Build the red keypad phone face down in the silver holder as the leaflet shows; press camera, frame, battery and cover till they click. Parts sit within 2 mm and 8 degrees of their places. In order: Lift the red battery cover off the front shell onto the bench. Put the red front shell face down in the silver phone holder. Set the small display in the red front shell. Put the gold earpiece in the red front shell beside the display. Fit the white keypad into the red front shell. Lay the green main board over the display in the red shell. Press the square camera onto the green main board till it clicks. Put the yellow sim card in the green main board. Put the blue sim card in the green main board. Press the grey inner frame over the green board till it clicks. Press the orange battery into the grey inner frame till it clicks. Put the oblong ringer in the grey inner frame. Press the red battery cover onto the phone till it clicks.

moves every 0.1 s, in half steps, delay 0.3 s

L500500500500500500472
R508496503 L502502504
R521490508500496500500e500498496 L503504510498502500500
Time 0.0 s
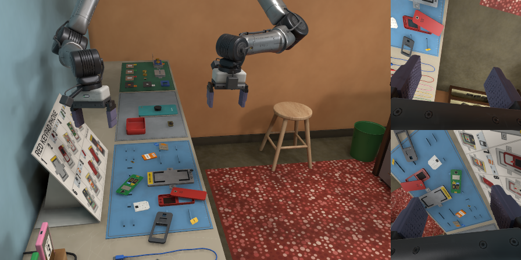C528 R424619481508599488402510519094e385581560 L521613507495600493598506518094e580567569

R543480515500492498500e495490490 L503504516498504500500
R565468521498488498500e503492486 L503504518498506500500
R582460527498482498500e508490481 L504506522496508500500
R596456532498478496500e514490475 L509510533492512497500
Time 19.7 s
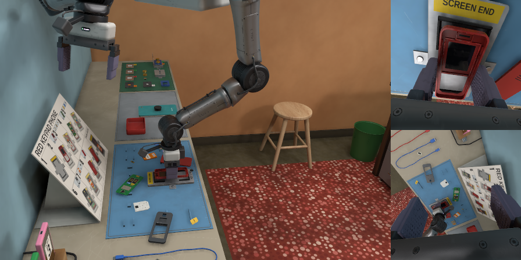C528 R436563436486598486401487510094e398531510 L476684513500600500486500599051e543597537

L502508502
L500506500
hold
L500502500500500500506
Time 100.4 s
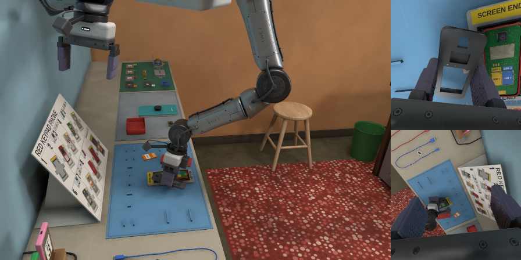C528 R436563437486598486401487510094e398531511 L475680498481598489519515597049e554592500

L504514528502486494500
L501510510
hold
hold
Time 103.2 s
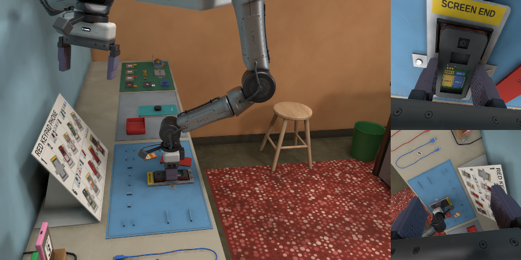C528 R436563437486598486401487510094e398531511 L476685513499600500486500599049e546597513

L502504500
L502500500500500500510
L502500500500500500505
hold
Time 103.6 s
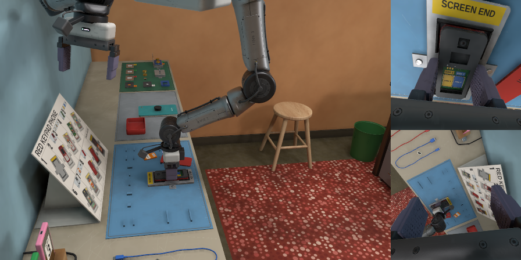C528 R436563437486598486401487510094e398531511 L476685513499600500486500599049e546597513

L500500500
hold
hold
L498498500
L500492500
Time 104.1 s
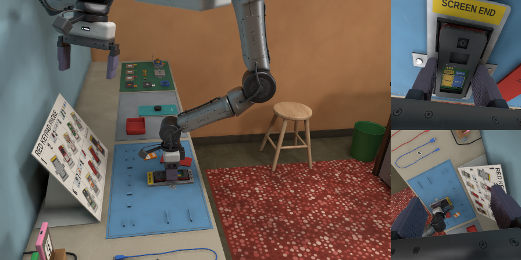C528 R436563437486598486401487510094e398531511 L476685513500600500486500599054e546597513

L500488500
L502484500e509498491
L500480500
L500482500
L498486500
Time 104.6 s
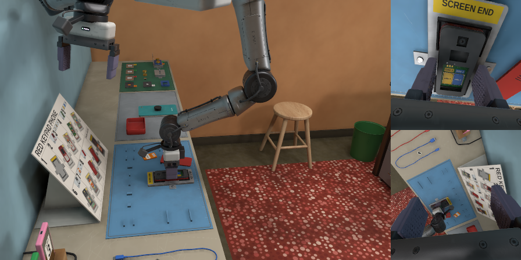C528 R436563437486598486401487510094e398531511 L476684513499600500486500599054e547596513

L500494500
hold
hold
L500500500
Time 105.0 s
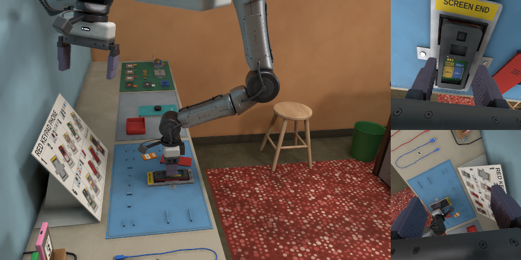C528 R436563437486598486401487510094e398531511 L476680513499600500486500599054e549596512

L500498500500500500495
L498488504
L493480511500500502500
L478478530501494512500
L464480551504488524500
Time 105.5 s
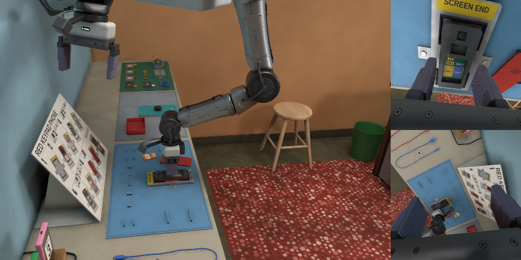C528 R436563437486598486401487510094e398531511 L476679513499600500486500599054e549596511

L452488570510484527500
L448498578514480521500
L443506580517478507500
L444510578519480491500
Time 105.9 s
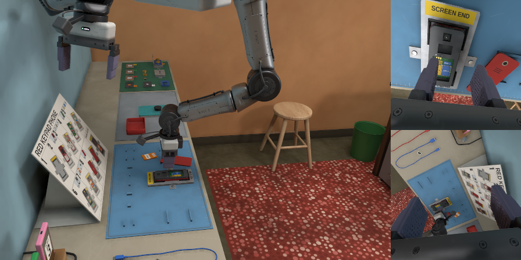C528 R436563437486598486401487510094e398531511 L471675519490600501482497598049e551596516

L448512570518484473500
L457512561517488463500
L468512544512492473500
L482512527507496485500
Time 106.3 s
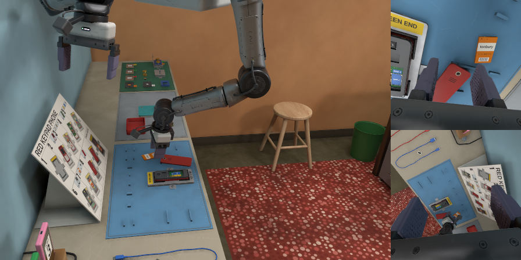C528 R436563437486598487401487510094e398531511 L460676536484598511468484593049e542598528

L495508512
hold
hold
hold
